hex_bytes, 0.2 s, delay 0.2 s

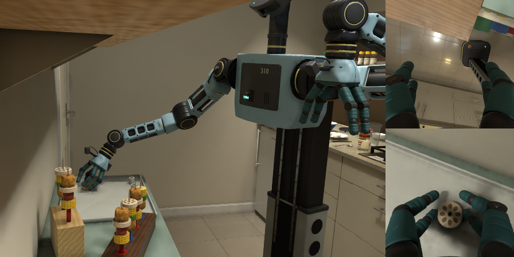R -416 516 1479, -49 77 -41, -64 0 77, 31, tips 19 -24 130, 19 23 130, -19 29 131, -19 -29 131. L 303 121 800, 0 100 0, -50 0 86, 112, tips 19 66 131, 19 -66 131, -19 -66 131, -19 66 131. Base. Camera 548, 1 18 98, 100 -4 0

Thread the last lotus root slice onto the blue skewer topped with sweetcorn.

8B17AB7278127FE7EBA8C80079C82280089E83980089A83A80075F839800800800800800800000800800800800800800800800800800800800800800800
